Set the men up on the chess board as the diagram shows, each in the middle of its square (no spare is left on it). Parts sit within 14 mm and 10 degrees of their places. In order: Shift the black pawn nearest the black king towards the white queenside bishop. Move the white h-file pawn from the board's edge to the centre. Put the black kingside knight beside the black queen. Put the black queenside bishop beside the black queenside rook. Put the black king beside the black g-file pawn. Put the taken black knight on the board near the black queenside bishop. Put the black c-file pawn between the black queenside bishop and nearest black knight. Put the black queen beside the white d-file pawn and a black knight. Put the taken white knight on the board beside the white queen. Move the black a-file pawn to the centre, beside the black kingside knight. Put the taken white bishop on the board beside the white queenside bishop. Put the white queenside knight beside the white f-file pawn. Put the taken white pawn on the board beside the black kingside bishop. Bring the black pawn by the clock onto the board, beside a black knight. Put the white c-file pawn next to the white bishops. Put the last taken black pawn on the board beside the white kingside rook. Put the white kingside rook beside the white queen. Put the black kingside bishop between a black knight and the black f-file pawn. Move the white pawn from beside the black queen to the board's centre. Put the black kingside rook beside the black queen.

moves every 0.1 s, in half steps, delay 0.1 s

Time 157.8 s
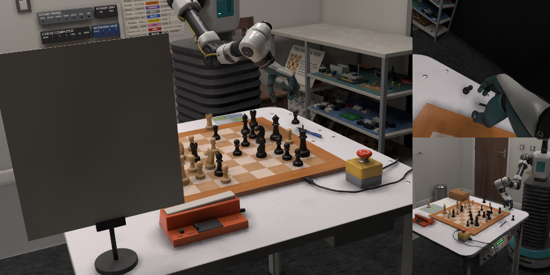C520 R560621684500600499596500528044t515517624i524576625m506576625r490540566l479539560e506589744

R554538537503482501500
R530534522502490499500
R510526508500496500500
R504520505
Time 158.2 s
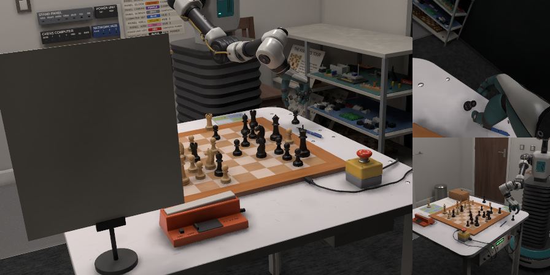C520 R568628689500600500593500537044t515517624i524576625m506576625r490540566l479539560e511587746

hold
hold
hold
R498516501t500505500i500495500m500496500
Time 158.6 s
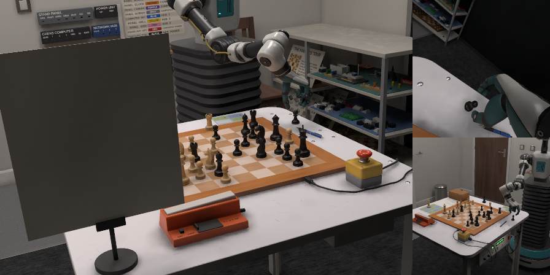C520 R568630689500600500593500537044t515517624i524576625m506576625r490540566l479539560e511587747

R498530501
R498532501i500495500m500496500
R500524500t500504500i500495500m500496500
R501518502t500503500i500495500m500496500
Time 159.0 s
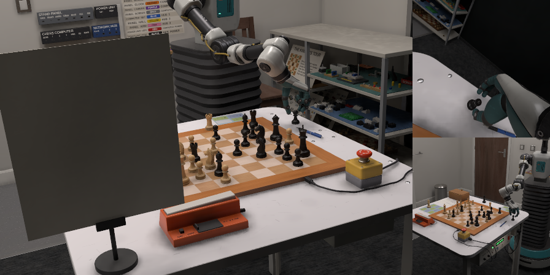C520 R568635689500600500593500537034t515522624i524571625m506572625r490540566l479539560e511588746

R501512502t500503500i500495500m500496500
R501506502t500504500i500495500m500496500
R501504502t500504500i500495500m500496500
Rt500504500i500495500m500496500
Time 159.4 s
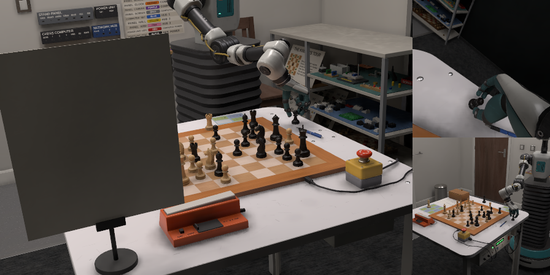C520 R568637689500600500593500537026t515526624i524565625m506567625r490540566l479539560e510588746

R499504503t500504500i500495500m500496500
Rt500504500i500495500m500496500
Rt500504500i500495500m500496500
R501500502t500504500i500496500m500496500
